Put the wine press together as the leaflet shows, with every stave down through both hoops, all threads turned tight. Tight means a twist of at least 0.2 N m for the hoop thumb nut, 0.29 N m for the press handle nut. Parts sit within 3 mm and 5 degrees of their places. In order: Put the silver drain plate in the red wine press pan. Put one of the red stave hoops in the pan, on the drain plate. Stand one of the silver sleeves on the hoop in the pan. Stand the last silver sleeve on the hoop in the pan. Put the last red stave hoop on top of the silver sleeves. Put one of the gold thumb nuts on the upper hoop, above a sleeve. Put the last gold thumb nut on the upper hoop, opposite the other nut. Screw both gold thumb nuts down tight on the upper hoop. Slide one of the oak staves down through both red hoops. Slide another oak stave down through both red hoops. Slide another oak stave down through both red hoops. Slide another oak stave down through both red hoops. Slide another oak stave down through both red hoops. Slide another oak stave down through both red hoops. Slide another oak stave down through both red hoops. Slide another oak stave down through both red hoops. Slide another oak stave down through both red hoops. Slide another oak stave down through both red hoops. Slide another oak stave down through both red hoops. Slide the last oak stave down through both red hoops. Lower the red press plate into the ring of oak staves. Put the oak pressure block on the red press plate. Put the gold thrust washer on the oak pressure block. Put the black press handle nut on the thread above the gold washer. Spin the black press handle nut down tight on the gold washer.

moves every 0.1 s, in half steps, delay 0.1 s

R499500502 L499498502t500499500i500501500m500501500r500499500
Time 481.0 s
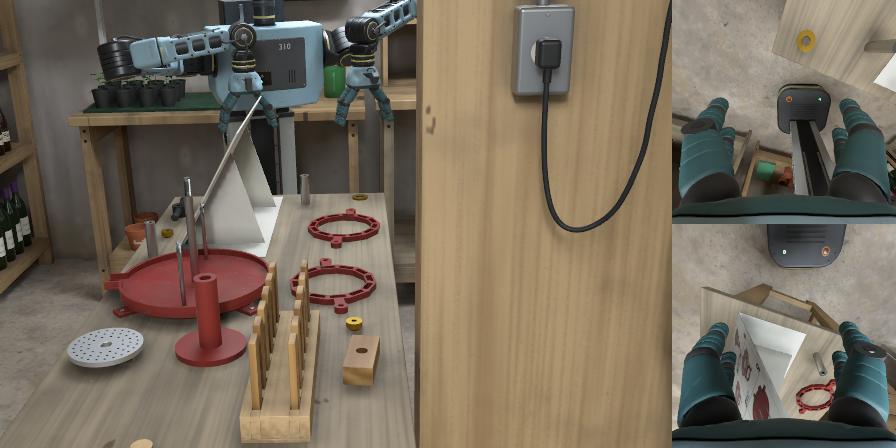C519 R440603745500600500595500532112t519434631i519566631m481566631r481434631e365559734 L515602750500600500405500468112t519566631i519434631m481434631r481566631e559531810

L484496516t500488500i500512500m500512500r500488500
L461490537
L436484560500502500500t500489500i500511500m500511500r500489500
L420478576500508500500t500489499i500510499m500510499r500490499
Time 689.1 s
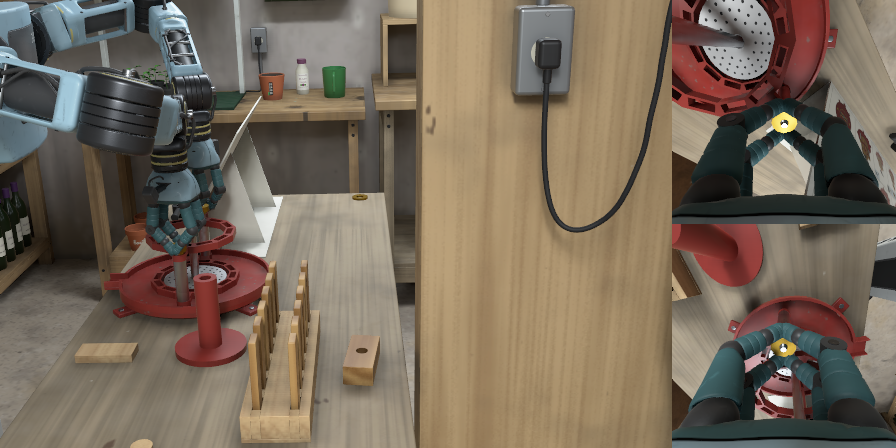C519 R429616560500600500406500535000t519496628i519502629m481503631r481497629e431546485 L430616613500600500440500580000t519505630i519494630m481494629r481506630e400524673

Rt499487503i500515502m500513500r500486502 Lt499512501i500489501m500489502r500511501
Rt499486503i500517502m500516501r500484502 Lt500512501i500489501m500488501r500512501
R498496499t499488503i500517503m500516502r500484503 Lt500511501i500489501m500488501r500512501
Rt500496501i500513501m500513501r500491501 Lt500505501i500494501m500494501r500507501
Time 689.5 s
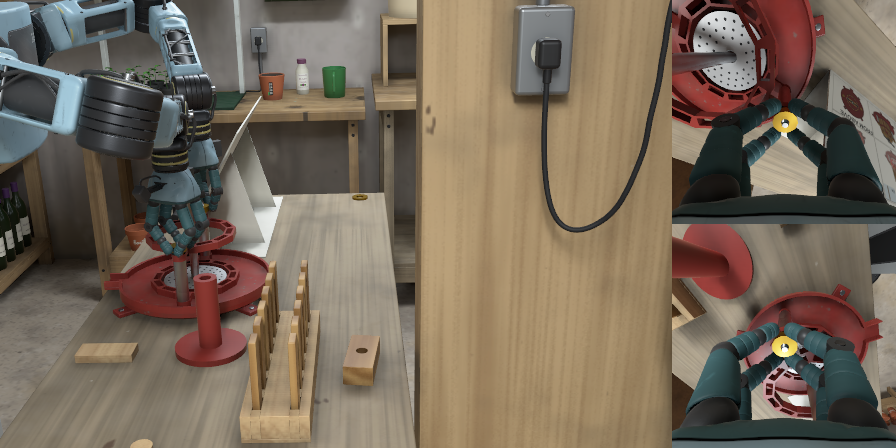C519 R429615559500600500410500543015t518483631i519514630m481514630r481485630e431546485 L430615613500600500448500585014t519516631i519485631m481485631r481515631e400524673

Ri500503500m500504500r500498500 Lt500501500i500498500m500498500r500502500
R498500499500494500500t500495500i500505500m500506500r500495500 L498500499500494500500t500505500i500494500m500495500r500505500
R498500499500464500500t500490500i500507500m500508500r500491500e503490503 L498500499500460500500i500494500m500495500
R498500499500430500500 L498500499500422500500e501498498
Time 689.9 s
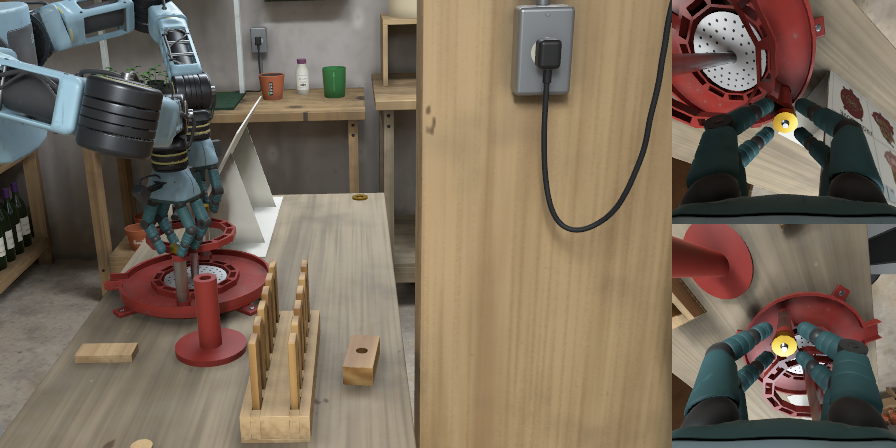C519 R429615559500600500409500540028t518478632i519522631m481523631r481479631e431545485 L430615613500600500445500584025t519521631i519480631m481479631r481521631e400524673

R498498499500406500500m500505500 L498500499500396500500
R498498499500398500500t500506500i500495500m500495500r500505500 L497498501500388500500t500495500i500505500m500505500r500495500
R498498499500398500500t500506500i500495500m500495500r500505500 L498498499501386498500t500495500i500505500m500505500r500495500e499498502
R498500499500398500500t500506500i500495500m500495500r500505500 L497500501501384498500i500505500m500505500
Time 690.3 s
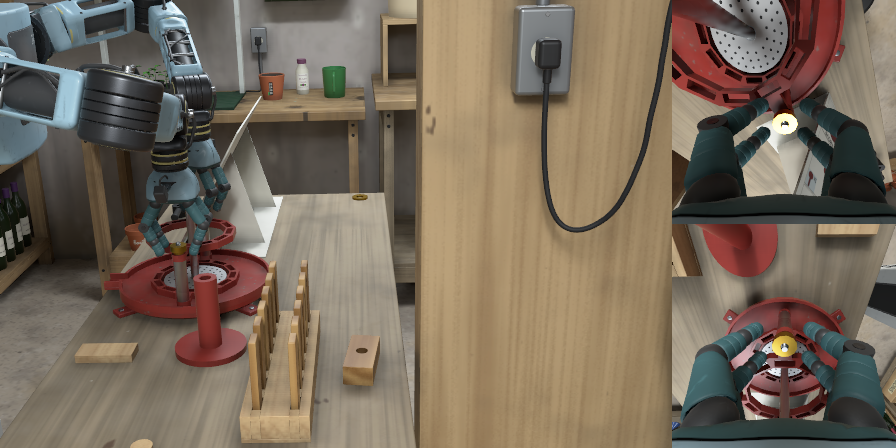C519 R429615559500600500401500486036t518474632i519526631m481527631r481474631e432543485 L430615613500600500407499537027t519521631i519478631m481478631r481522631e400524673

R498498499501396498500t500506500i500495500m500495500r500505500 L498500499500384500500t500495500i500505500m500505500r500495500
R498500499500402500500t500506500i500495500m500495500r500505500e503484503 L498500499498392499500t500495500i500505500m500505500r500495500e500500500
R497500501500432500500t500506500i500495500m500495500r500505500 L498498499498424499500i500505500m500505500
R497500501500466500500t500507500i500495500m500495500r500505500 Lt500495500i500505500m500505500r500495500
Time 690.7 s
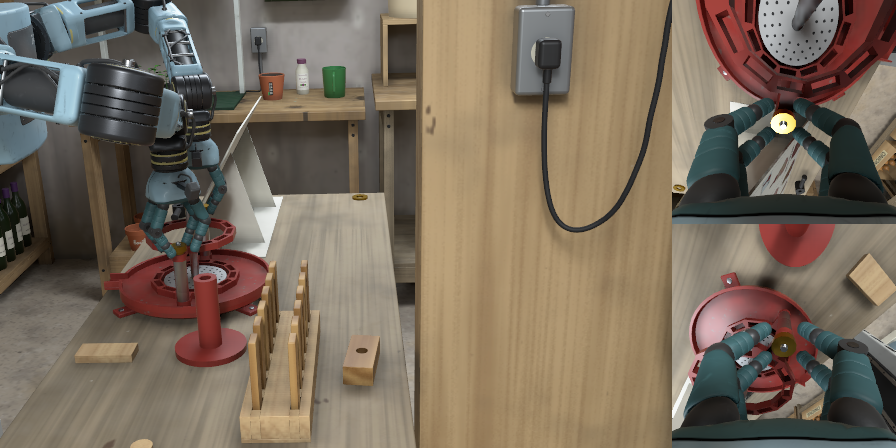C519 R429615559500600500428500431023t518481632i519520631m481521631r481480631e432541486 L430615613500600500405500469015t519515631i519484631m481484631r481516631e400524673

Rt500506500i500495500m500495500r500505500 Lt500495500i500505500m500505500r500495500
Rt500506499i500495500m500495500r500505500 Li500505500m500505500r500495500
R498498499t500506499i500495500m500495500r500505500 L498500499t500495500i500505500m500500499r500495500
Rt500506500i500495500m500495500r500505500 Lt500495500i500505500m500499499r500495500
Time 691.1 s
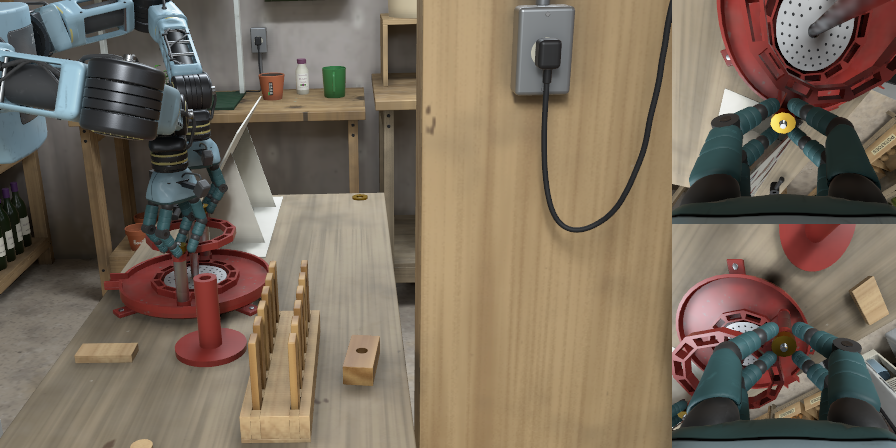C519 R429615560500600500434500425010t518489631i519515631m481515631r481485631e432541486 L430615613500600500408500460005t519510631i519489631m481487632r481512631e400524673

Rt500505500i500495500m500495500r500505500 Lt500495500i500505500r500499500
Rt500499500i500495500m500495500r500505500 Lt500499500i500501500m500501500r500499500
R498500499500516500500i500495500m500495500r500505500 L498498499500518500500t500497498i500507497m500508498r500492497
R498500499500550500500i500495500m500495500r500505500 L498498499500556500500t500493496i500513493m500515494r500485493
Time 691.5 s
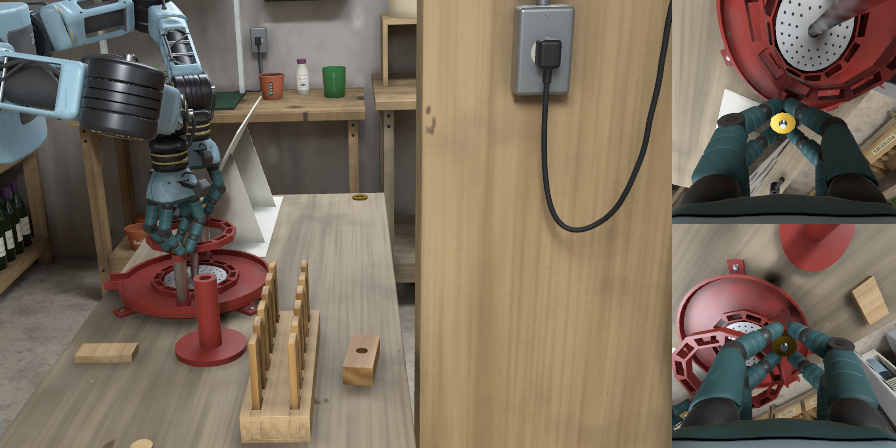C519 R429615560500600500433500425002t518491631i519510631m481510631r481490631e432541486 L430615613500600500408500461000t519507631i519492632m481487631r481510632e400524673

R498500499500582500500t500502499i500499499m500499499r500502499 L498500499500590500500t500491495i500515492m500516493r500483492
R498500499500598500500t500508497i500493496m500492496r500507496 L499500497500608500500r500485492e504500495
R498500499500604500500t500512495i500486492m500484492r500514492 L499498497500614500500t500491495i500516491m500514493r500485492
R499498497500604500500t500514493i500480489m500479489r500519489 L499498497501616498500t500490495i500518490m500515492r500484491
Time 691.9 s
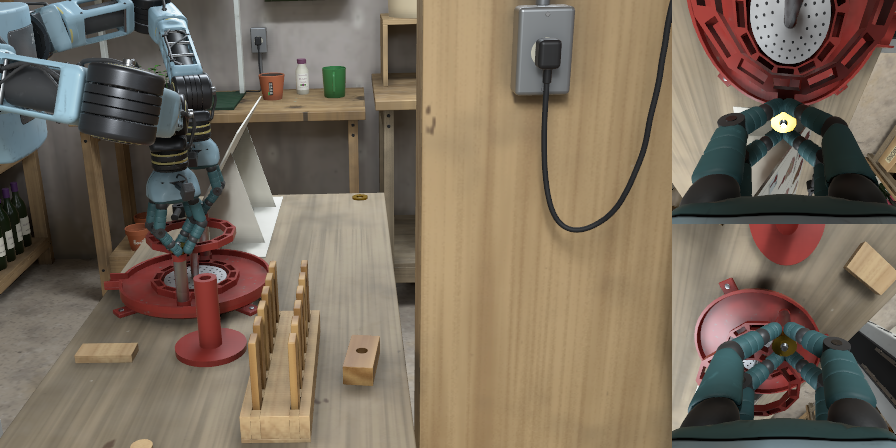C519 R429616560500600500406500465000t519493630i519507630m481508631r481494630e432543485 L430616614500600500401500512000t519503629i519495630m481493629r481505630e400524673

R498498499501604498500i500482490 L497496497501618498500t499491496i500517491m500516492r500483491e501498498
R498496499501604498500r500515492e499504497 L497496497500618500500
R498496499501588498500 L497498497500600500500i500518490
R498496499500554500500 L497498497500562500500i500520489r500482490
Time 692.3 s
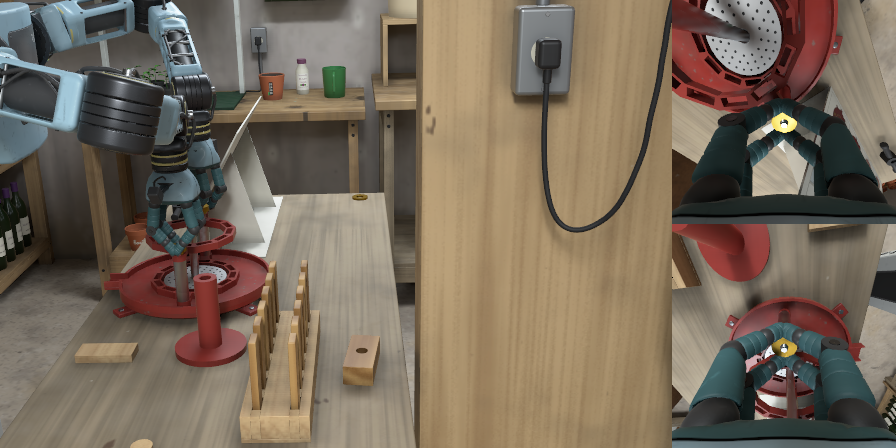C519 R429616560500600500404500528000t519496629i519502629m481505630r481498628e431545485 L430615613500600500433500574000t519502629i519493631m481495629r481506630e400524673

hold
R498496499500506500500
hold
hold
